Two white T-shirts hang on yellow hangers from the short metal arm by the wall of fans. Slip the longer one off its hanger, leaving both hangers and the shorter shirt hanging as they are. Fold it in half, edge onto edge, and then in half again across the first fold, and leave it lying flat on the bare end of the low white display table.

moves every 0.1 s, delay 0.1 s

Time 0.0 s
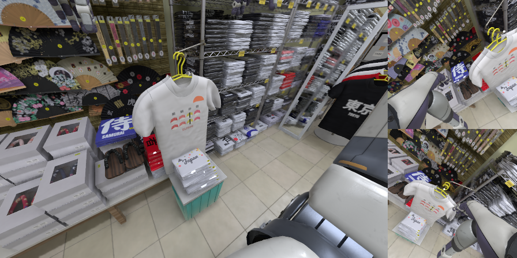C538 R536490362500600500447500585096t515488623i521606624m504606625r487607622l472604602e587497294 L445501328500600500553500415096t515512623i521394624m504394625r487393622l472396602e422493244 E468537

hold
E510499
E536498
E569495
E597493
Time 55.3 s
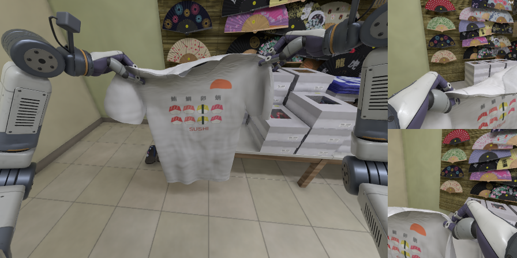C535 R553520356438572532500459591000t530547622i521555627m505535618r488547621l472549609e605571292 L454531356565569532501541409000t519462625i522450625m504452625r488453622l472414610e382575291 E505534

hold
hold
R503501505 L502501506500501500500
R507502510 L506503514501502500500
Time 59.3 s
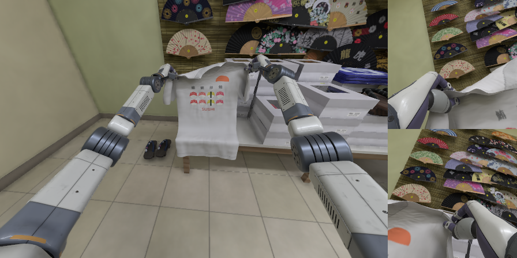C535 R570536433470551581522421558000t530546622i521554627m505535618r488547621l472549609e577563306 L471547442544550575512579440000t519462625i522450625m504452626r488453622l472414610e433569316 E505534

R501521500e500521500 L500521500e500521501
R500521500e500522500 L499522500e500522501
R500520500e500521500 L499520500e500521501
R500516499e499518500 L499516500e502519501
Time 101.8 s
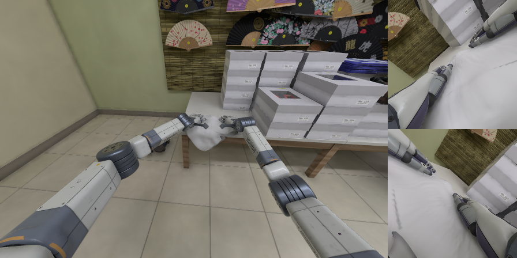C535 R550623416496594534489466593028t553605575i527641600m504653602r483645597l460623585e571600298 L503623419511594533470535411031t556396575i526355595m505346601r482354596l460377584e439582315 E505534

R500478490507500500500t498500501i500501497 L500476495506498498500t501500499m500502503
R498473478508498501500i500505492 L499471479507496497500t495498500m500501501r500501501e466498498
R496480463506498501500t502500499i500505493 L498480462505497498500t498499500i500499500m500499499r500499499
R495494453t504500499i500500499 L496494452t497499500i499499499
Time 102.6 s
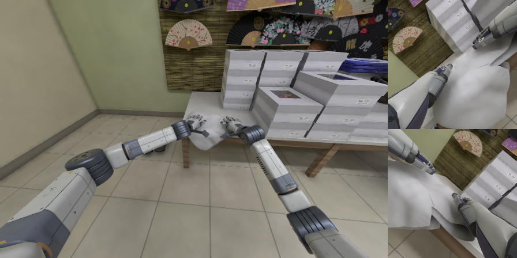C535 R548617391496590544489456589027t556604575i526639602m504653602r483645597l460623585e584618280 L501616395513590542474544414029t556396574i526357597m504347602r483355597l460377585e417587309 E505534

R500524493 L499524492e497511495
R500521497t497501500 L500522496e500510496
R500516500i500503496 L500516500
R501512506t498501500i500500499l500499501 L502509507
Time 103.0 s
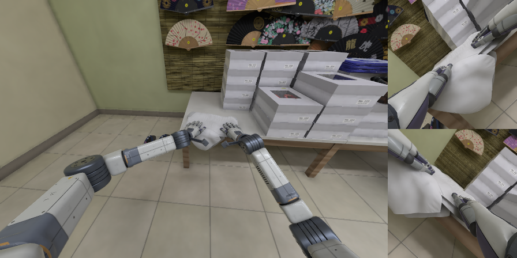C535 R548624390496590544489456589029t555604575i527642598m504654602r482646596l460624584e585621277 L501624393513590541474543414030t556396574i527356596m504347602r483355597l460377585e417590308 E505534

R503510515t501500500i500500499r500499502 L503505516
R504509524t502499500i500500499m500499501r500498503l500499502 L504504524i500501501
R505508530t502499500i500500498 L504504530
R505508532i500500498m500498502r500497504 L504503532
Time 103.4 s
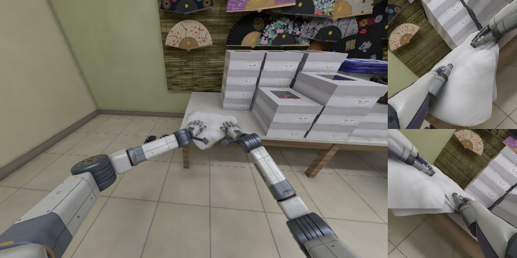C535 R549625396495589546489454588029t555604574i526643598m504654601r482646596l460624584e583620279 L502625400513590542474544414030t556396574i527356596m504346601r483355597l460377585e420591309 E505534

R505508532i501500497l499499501 L504503532i500501502m501501502r500501501
R505508531l499500500 L505504531
R505508531i501501495 L505503531i500502502r499501502e531487509
R505508531i500501497r499496504l500498502 L505504531t499500500m500502502
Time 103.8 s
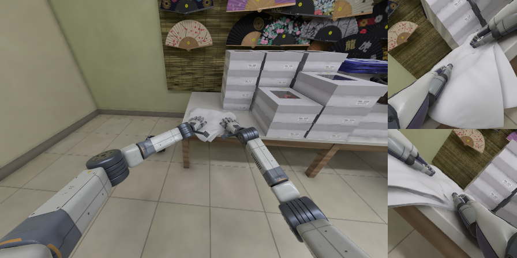C535 R551625409495589546489454588030t556604574i527644595m505654601r483647596l460624584e579613287 L504625413514590542474544414031t556396574i527355596m505345601r483354596l460377585e431588312 E505534

R505507532i500503497 L504504532r499502502
R504507529i500499503m500497503l500498501 L504504529m500502501r500502502
R504508523i500498505r499496504 L503504524
R503508514t500499501m500497503 L502504515i501502502
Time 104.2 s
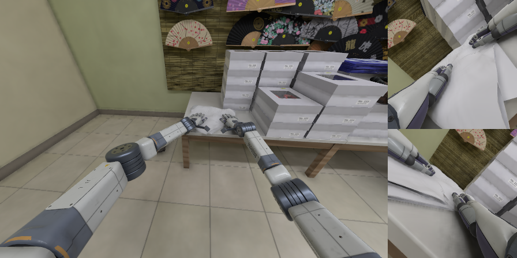C535 R552625421495589546488454588030t556604574i527645593m505654601r483646596l460622585e573602296 L505624425514590542474544414030t555396574i527356596m505346601r482355597l460377585e445583315 E505534

R502508507r499496504
Rr499496505l500499501 L500504502
Rt500500501i499499501m499498503 Lt501500500
Lm499501502
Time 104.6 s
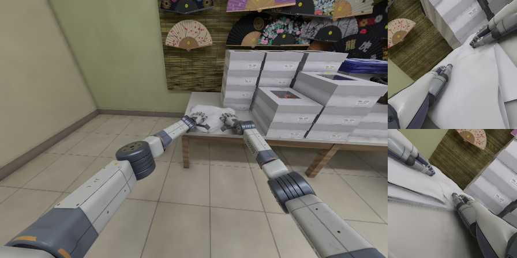C535 R552624423495589546488454588030t556603574i527644596m504653602r483645597l460622585e571598299 L506624428514589543474545415029t555396574i527357597m505347601r482355597l460377585e454581315 E505534

R500507500i499499501l501499501 L499503499
R500500499496500500500m500498503r499496504 L499496498i500501502
R500490497495500500500l501499502 L499486497t499500500
R501476493t501500500i500499501r499496504 L496472493
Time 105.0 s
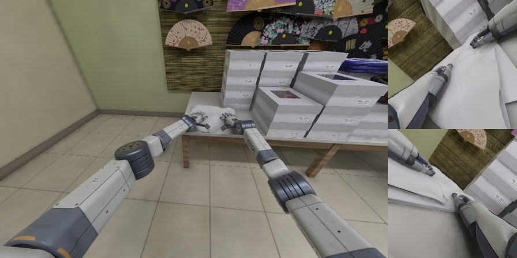C535 R552623423496590544488456589029t556604575i526643597m504652604r482644599l460622586e571597299 L506622427513590542474544414029t556396574i527357598m504347603r482356598l460377585e451580315 E505534

R502463488496500501500m500499500l500501500 L493461487499499501500i499500500m500500499r501500500
R503458479i501500500m500502498r501500500 L487458478t501500500i500499499m500499499r500499499e451483503
R505461469t501500500r501503497l500501499 L482463470e446487499
R507467461t499501500 L476467463i500499499e441489494
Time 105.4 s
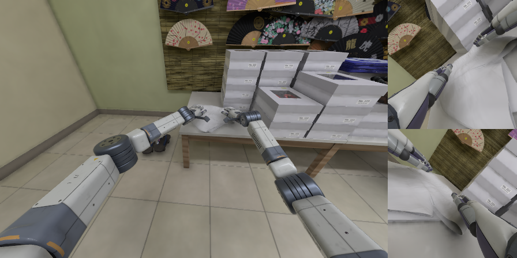C535 R553610416495591541489458590029t557603575i527643597m504653603r482642601l460623586e575597298 L502608420512590542474543414029t556396574i527357598m504347602r482355598l460377585e439576316 E505534

R509469457r500502497l500500499 L474470459
R509470455 L473471457i500499499
R509470454r500501499e529505482 L472471457i500499498
R508471454m500500499e527502484 L472471457
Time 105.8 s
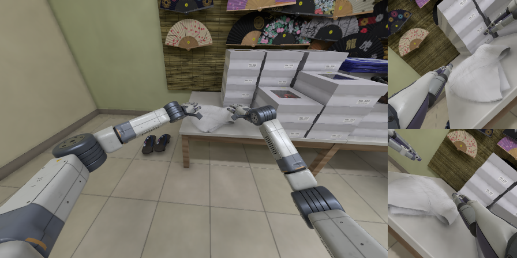C535 R557595397495591542489458590029t555604574i527643597m504653603r482645597l461622585e589604289 L490595402512590542474544414030t556396574i527356596m504347602r482355598l460377585e412572311 E505534

R509471455 L473472458
R508473457m500500499 L474473460i500499498
R508474460m500499500 L476475463i500499498
R506479469m500499500 L481480471i500498497
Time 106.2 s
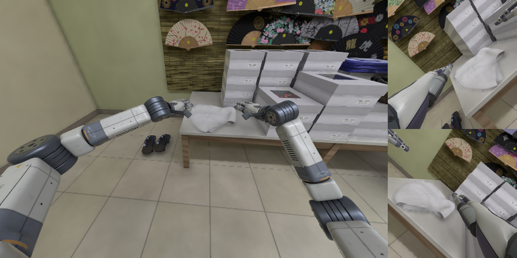C535 R560585381495591542489458590027t555604574i527643597m504650606r482645597l461622585e597604284 L481585387512590542474544414029t556396574i526358599m504347602r482355598l460377585e400569305 E505534

R504486479m500504495 L488487480i500498497e483490489
R502494490 L494494490e491493494
hold
R500501500
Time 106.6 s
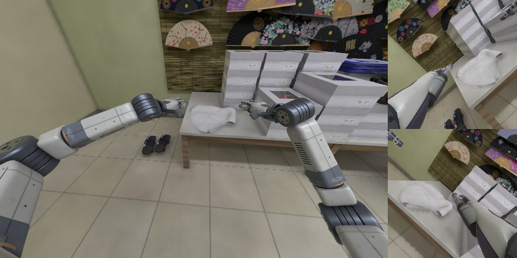C535 R562581374495591541489458590027t555604574i527643597m504650606r482645597l461622585e601604282 L476580380512590542474543414028t556396574i526359600m504347602r482355598l460377585e392566300 E505534

L500500501499500500500
Rm500499500
Rm500503496
L500501500 E492495
